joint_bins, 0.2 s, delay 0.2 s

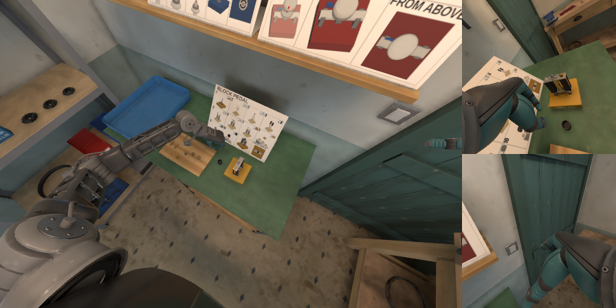R joints 113 61 -84 121 -115 98 -56, 539 -258 612, 49 29 -82, 50 -87 0, 96, tips 15 -12 123, 21 106 124, 4 106 125, -13 107 122. L joints 15 51 -26 99 76 -60 -42, 498 281 161, 0 0 -100, -52 85 0, 7, tips 15 -31 125, 16 -63 126, 6 -43 74, -10 -40 66. Torso joints 522. Base. Head 31 64. Camera 213 32 845, 38 22 -90, 51 -86 0

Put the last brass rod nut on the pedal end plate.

128 128 128 128 128 128 128 255 128 128 128 128 128 128 128 128 128 128 128 128 118 130 138 118 107 144 170 19 128 128 128 128 128 128 128 128 128 128 128 128 128 128 128 128 128 128
